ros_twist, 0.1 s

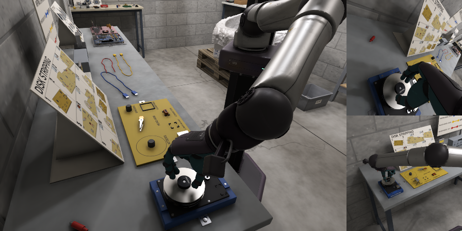R 685 14 78, 0 0 -100, -8 -100 0, 38, tips 15 20 125, 24 73 125, 6 73 126, -10 40 66, -21 39 60. Base. Camera 966 131 451, -73 -39 -56, -48 88 2

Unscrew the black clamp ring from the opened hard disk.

twist: {linear: {x: 0.001, y: 0.000, z: -0.022}, angular: {x: 0.00, y: 0.00, z: 0.00}}
gripper: {position: 0.038}
thumb: {thumb_x: 0.000, thumb_y: 0.000, thumb_z: 0.000}
index: {index_x: 0.000, index_y: 0.000, index_z: 0.000}
middle: {middle_x: 0.000, middle_y: 0.000, middle_z: 0.000}
ring: {ring_x: 0.000, ring_y: 0.000, ring_z: 0.000}
little: {little_x: 0.000, little_y: 0.000, little_z: 0.000}
cmd_vel: {linear: {x: 0.000, y: 0.000}, angular: {z: 0.00}}
